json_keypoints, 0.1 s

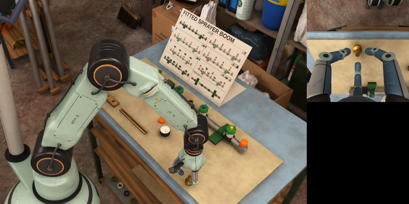R 334 -262 66, 0 0 -100, 50 86 0, 42, tips 0 -29 146, 25 14 146, -25 14 146. Base. Camera -195 -682 1104, 46 54 -71, 76 -65 0
{"arm": {"points": [334.1, -261.8, 185.7, 318.5, -288.2, 65.6, 349.7, -234.9, 65.7], "thumb": [0.0, -29.0, 146.4], "index": [25.1, 14.2, 146.3], "middle": [-25.0, 14.4, 146.4]}, "base": [0.0, 0.0, 0.000]}

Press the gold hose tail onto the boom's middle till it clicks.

{"arm": {"points": [334.0, -261.9, 162.7, 318.4, -288.4, 42.6, 349.7, -234.9, 42.8], "thumb": [0.0, -29.4, 146.3], "index": [25.3, 14.2, 146.2], "middle": [-25.2, 14.4, 146.3]}}
